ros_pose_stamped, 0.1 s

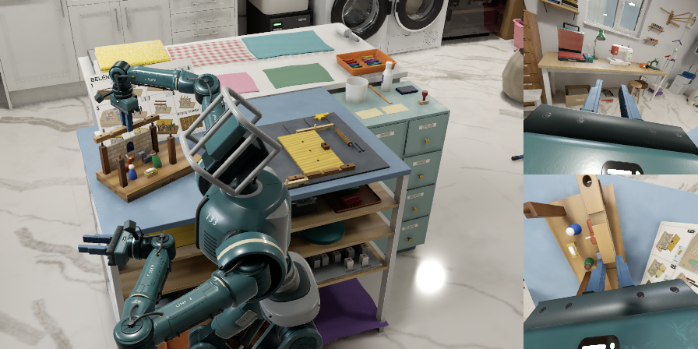R 341 -617 182, 0 0 -100, 54 -84 0, 19. L 455 13 187, 97 -26 0, -26 -97 -1, 30. Base. Camera 236 1313 1225, -16 -82 -55, -98 19 0
right_pose: {position: {x: 0.3414, y: -0.6169, z: 0.1821}, orientation: {x: 0.960, y: 0.282, z: 0.002, w: 0.001}}
right_gripper: {position: 0.0194}
left_pose: {position: {x: 0.4550, y: 0.0128, z: 0.1867}, orientation: {x: 0.699, y: -0.096, z: 0.703, w: 0.088}}
left_gripper: {position: 0.0305}
base: {forward: 0.0000, left: 0.0000, turn_left: 0.000}

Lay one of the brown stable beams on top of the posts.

right_pose: {position: {x: 0.3423, y: -0.6172, z: 0.1816}, orientation: {x: 0.959, y: 0.284, z: -0.001, w: 0.001}}
right_gripper: {position: 0.0000}
left_pose: {position: {x: 0.4549, y: 0.0128, z: 0.1867}, orientation: {x: 0.699, y: -0.096, z: 0.703, w: 0.088}}
